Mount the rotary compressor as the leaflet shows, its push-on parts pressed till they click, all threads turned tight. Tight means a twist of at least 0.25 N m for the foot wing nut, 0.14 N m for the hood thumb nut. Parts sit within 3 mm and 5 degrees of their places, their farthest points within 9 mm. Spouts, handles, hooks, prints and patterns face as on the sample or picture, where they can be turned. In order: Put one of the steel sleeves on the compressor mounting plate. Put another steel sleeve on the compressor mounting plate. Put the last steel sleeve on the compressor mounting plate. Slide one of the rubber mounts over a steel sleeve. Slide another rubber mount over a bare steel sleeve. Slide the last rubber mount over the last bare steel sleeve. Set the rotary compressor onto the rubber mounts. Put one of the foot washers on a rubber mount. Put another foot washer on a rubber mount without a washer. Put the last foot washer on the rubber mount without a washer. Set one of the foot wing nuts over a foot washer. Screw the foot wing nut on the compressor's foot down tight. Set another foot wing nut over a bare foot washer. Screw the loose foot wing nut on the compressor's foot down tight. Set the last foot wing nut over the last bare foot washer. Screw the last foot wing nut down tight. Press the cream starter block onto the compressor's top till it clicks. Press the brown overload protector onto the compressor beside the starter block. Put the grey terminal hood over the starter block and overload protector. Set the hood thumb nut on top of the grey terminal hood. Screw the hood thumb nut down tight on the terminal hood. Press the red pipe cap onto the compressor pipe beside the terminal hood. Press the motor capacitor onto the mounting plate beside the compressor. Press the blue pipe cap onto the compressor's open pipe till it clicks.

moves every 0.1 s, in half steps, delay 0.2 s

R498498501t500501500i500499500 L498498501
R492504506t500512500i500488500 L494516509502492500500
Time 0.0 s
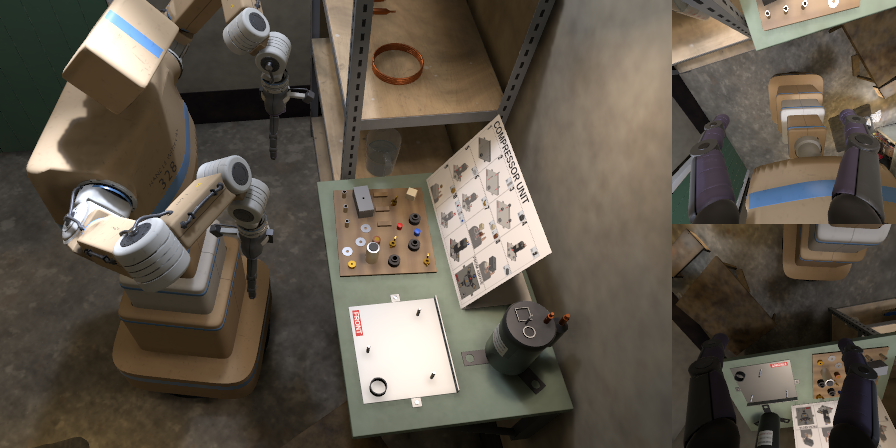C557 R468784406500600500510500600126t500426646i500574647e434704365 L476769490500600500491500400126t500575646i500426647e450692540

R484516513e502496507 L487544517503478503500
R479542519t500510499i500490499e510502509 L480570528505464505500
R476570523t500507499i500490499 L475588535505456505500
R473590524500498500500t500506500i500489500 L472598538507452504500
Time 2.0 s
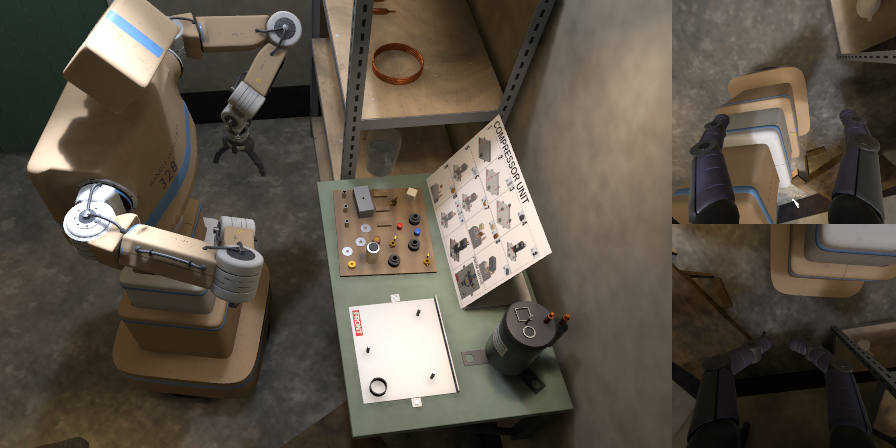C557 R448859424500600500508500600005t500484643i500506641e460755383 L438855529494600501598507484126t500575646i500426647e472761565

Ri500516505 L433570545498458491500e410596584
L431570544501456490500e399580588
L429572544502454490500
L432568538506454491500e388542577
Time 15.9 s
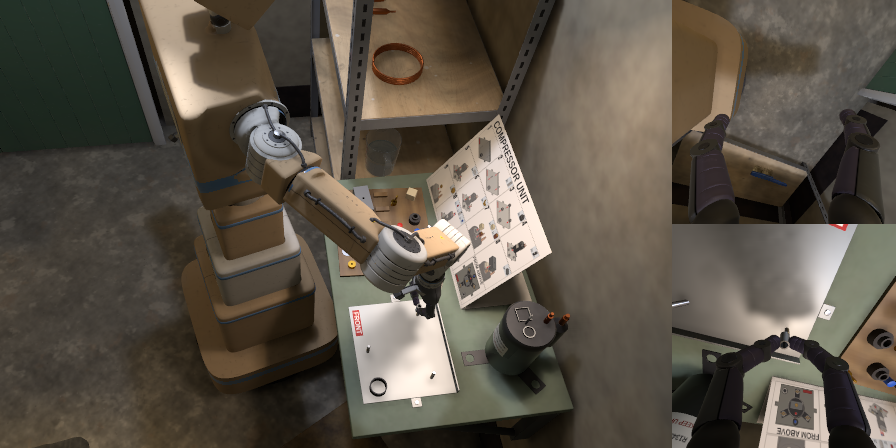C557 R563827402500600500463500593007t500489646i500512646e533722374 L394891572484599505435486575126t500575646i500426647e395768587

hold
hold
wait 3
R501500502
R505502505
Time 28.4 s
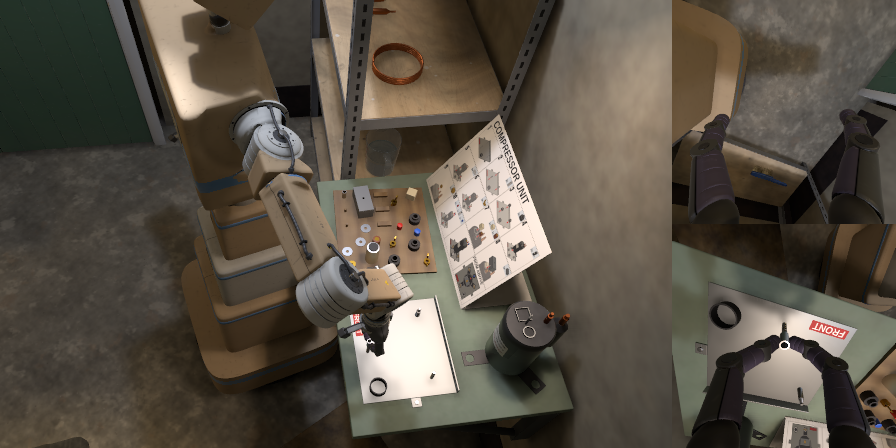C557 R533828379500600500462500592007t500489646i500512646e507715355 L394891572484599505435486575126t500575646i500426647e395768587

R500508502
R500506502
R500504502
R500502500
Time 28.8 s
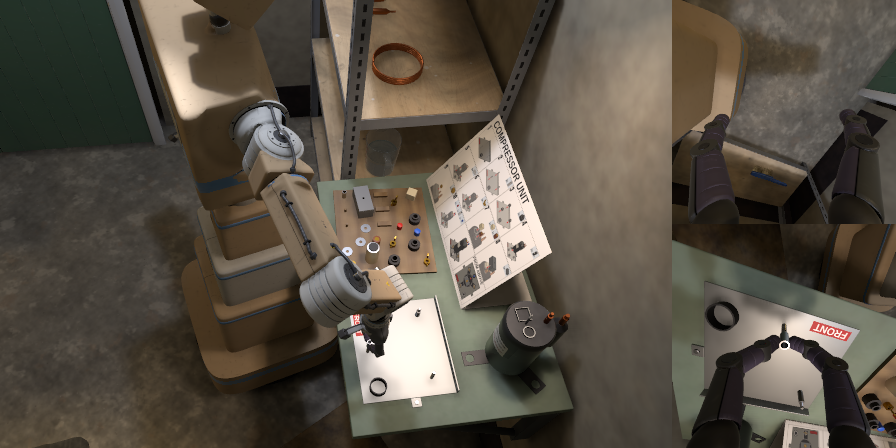C557 R533830379500600500462500592007t500489646i500512646e508716356 L394891572484599505435486575126t500575646i500426647e395768587

hold
hold
hold
R498508501
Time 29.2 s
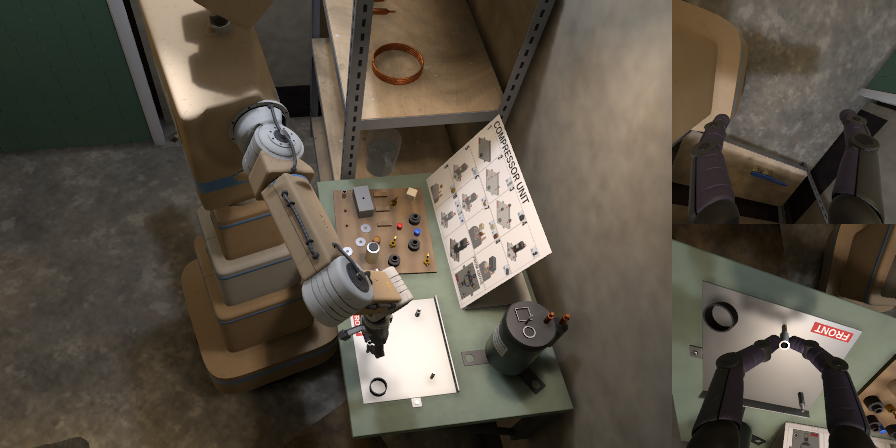C557 R533831379500600500462500592007t500489646i500512646e509717356 L394891572484599505435486575126t500575646i500426647e395768587

R498520501
R498526501
R500526500
R500522502
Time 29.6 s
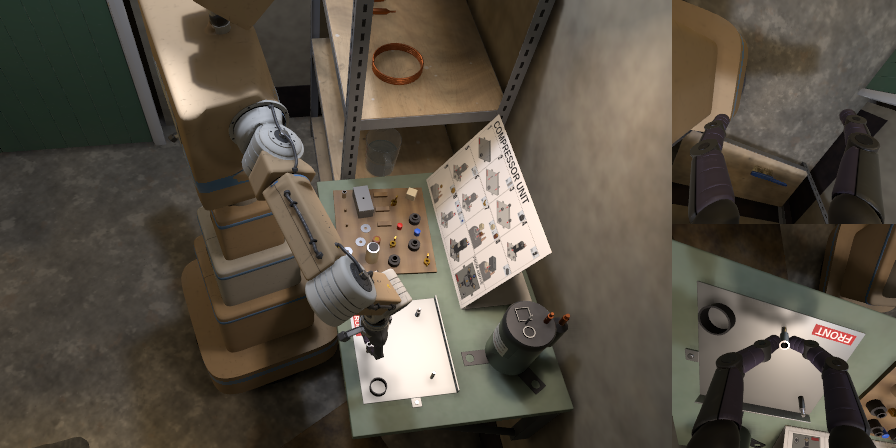C557 R533835379500600500462500592007t500489646i500512646e511718357 L394891572484599505435486575126t500575646i500426647e395768587

R498518501
R498510501
hold
hold
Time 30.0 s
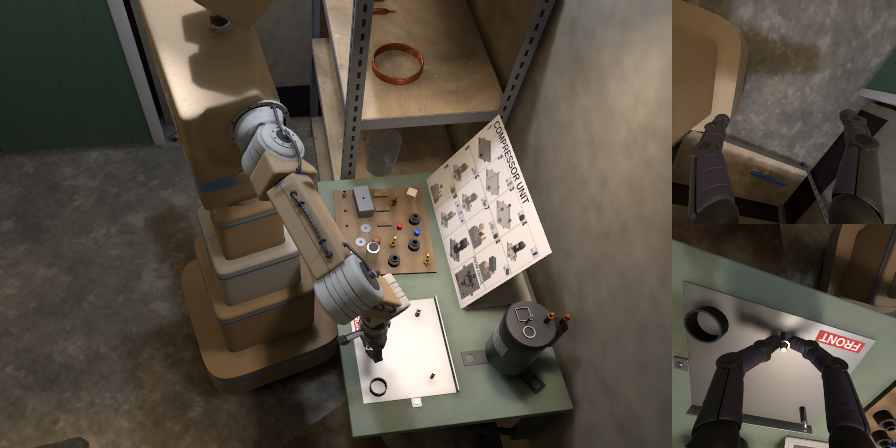C557 R533839379500600500462500592007t500489646i500512646e514721359 L394891572484599505435486575126t500575646i500426647e395768587

Rt500504498i500494498
R500496500t500501500i500499500
Rt500498500i500502500
R500492502t500496500i500504500
R498478501t500491500i500508500
R497464503i500507500
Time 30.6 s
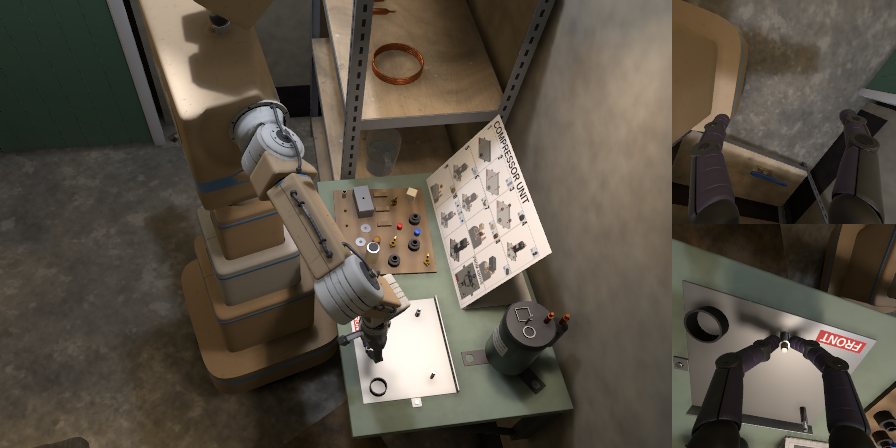C557 R533839379500600500462500592010t500487646i500514647e513720359 L394891572484599505435486575126t500575646i500426647e395768587

R495454526
R493454552
R491464582
R488478602
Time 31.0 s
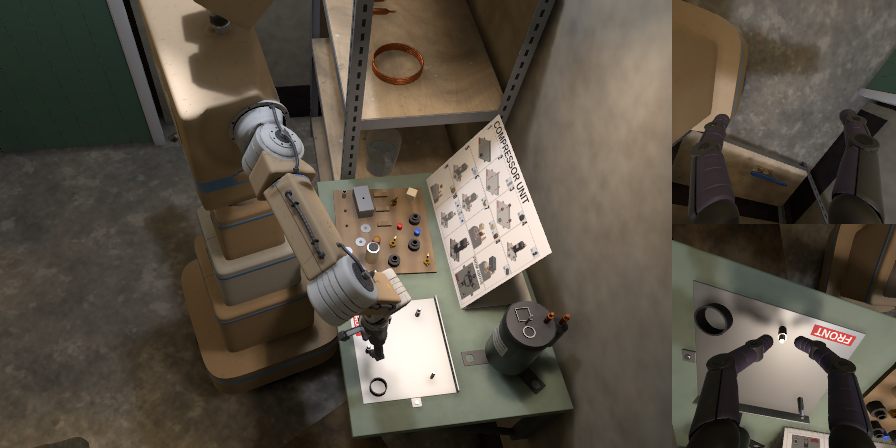C557 R532830384500600500462500592026t500479646i500521647e510717357 L394891572484599505435486575126t500575646i500426647e395768587

R487488614
R485494616e580532560
R482496617e588532576
R485496614e584534590
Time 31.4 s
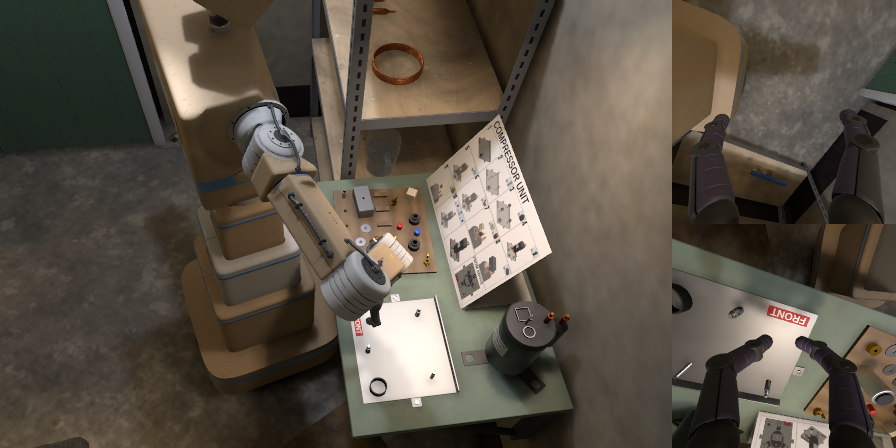C557 R530827404500600500462500592026t500478646i500521647e523723365 L394891572484599505435486575126t500575646i500426647e395768587

R485498614e579536603
R483498613e572534615
R485498614500500498500e561530623
R485500614e547528630
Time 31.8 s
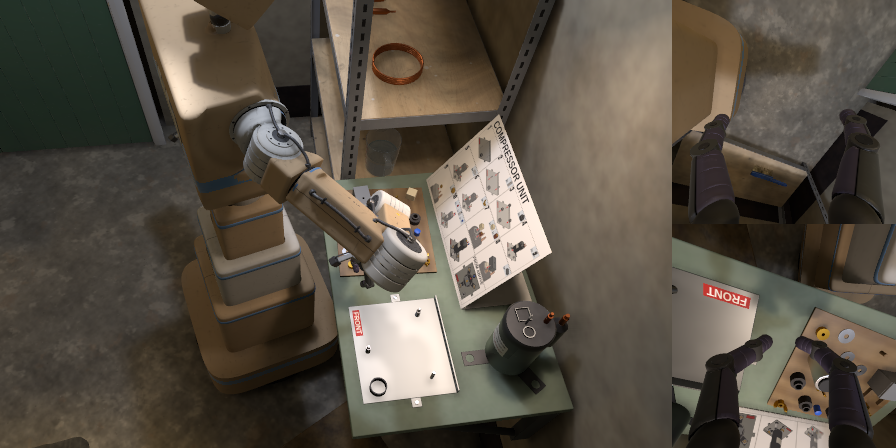C557 R527827428500600500462500592026t500478646i500521647e540730387 L394891572484599505435486575126t500575646i500426647e395768587

R483500613e533524630
R483502615e521518629
R483504613e508516624
R483504613e500504622
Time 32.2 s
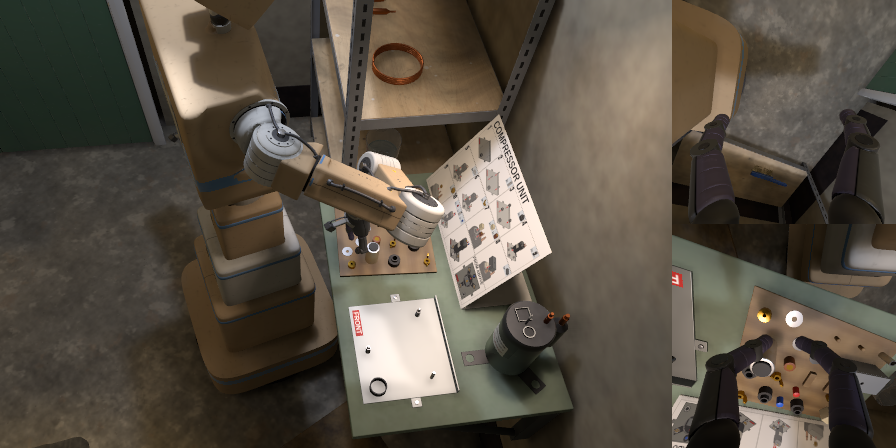C557 R524828456501600500462500592026t500478646i500521647e548735415 L394891573484599504435486575126t500575646i500426647e395768587

R485504608e493492618
R487504606502500499500e483496607
R487506592e476504585
R488506578
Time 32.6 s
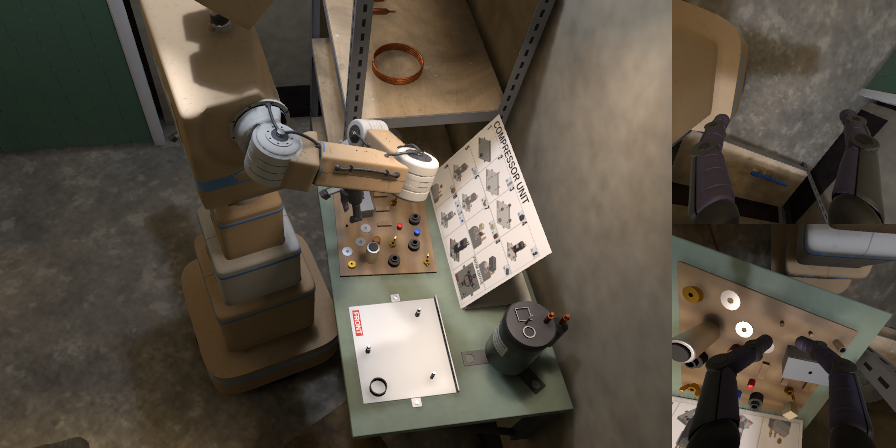C557 R521829477501600500462501592026t500478646i500521647e546736440 L394891573484599504435486575126t500575646i500426647e395768587

R491504560
R493504544
R496500524
hold
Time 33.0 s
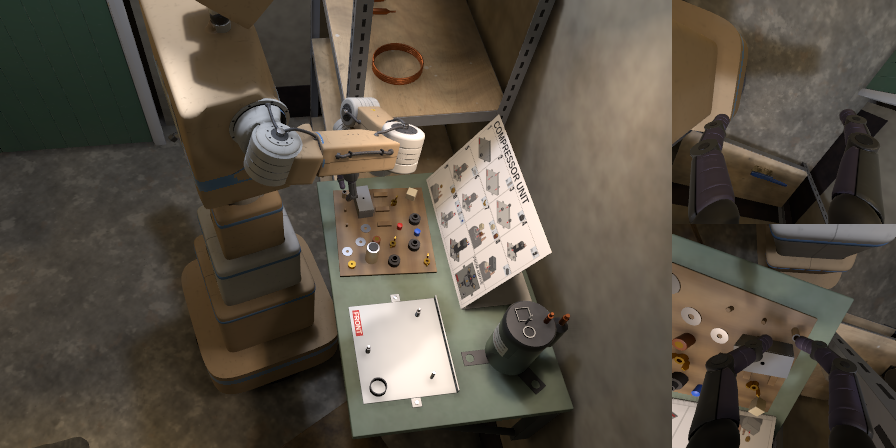C557 R519831494501600500462500592026t500478646i500521647e541737452 L394891573484599504435486575126t500575646i500426647e395768587

R499498498
hold
hold
hold
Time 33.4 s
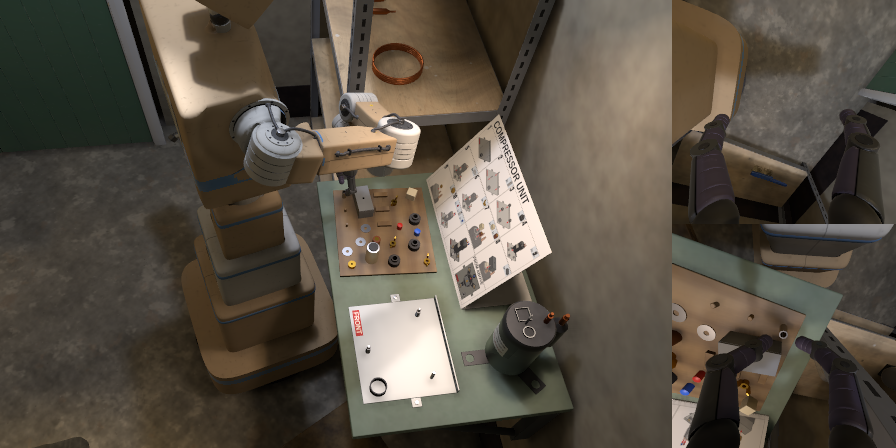C557 R519831495501600501462500592026t500478646i500521647e540737453 L394891573484599504435486575126t500575646i500426647e395768587

R499498496
R500498494
R500498494
hold
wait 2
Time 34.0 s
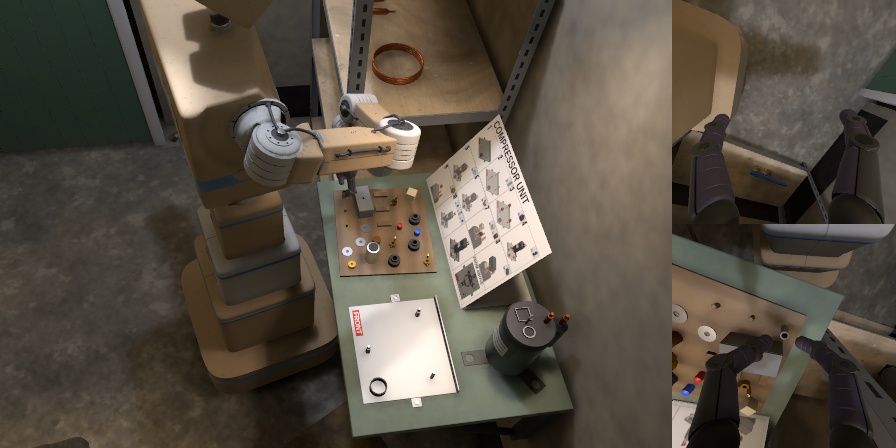C557 R519831494501600501462500592026t500478646i500521647e541737452 L394891573484599504435486575126t500575646i500426647e395768587

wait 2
R500514498
R500528500
R500530500
R499524498
